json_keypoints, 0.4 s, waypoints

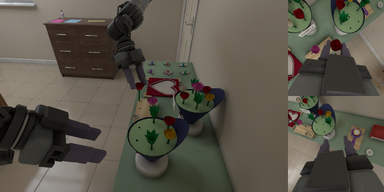R 428 -209 279, 49 58 -65, 77 -64 0, 50. L 360 94 245, 50 -26 -83, -45 -89 1, 36. Base. Camera 620 -358 559, -38 72 -58, 88 47 0
{"right": {"points": [369.1, -278.5, 357.3, 401.3, -186.2, 279.4, 454.7, -231.0, 279.6]}, "left": {"points": [299.7, 125.0, 344.1, 347.3, 69.5, 245.0, 372.2, 119.3, 244.7]}, "base": [0.0, 0.0, 0.000]}

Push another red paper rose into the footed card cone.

{"right": {"points": [369.2, -278.8, 357.7, 401.4, -186.6, 279.8, 454.8, -231.4, 280.0]}, "left": {"points": [342.7, 45.7, 364.8, 391.0, -9.7, 266.4, 416.2, 37.1, 266.7]}, "base": [0.0, 0.2, 0.000]}
